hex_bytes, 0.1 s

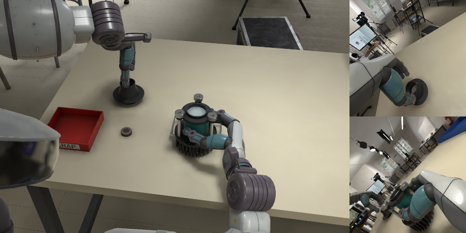R 65 675 727, -77 17 62, 62 -3 78, 58, tips 27 18 153, 32 97 155, 7 96 155. L -144 649 932, 0 100 -1, -1 -1 -100, 65, tips 21 -15 153, 30 -100 155, 6 -100 154. Base. Camera 746, 0 66 75, 100 0 0

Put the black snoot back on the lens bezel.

800800800800800800A328008008008008008008008008008047FD82B800800800744800800800800800800800800800800800800
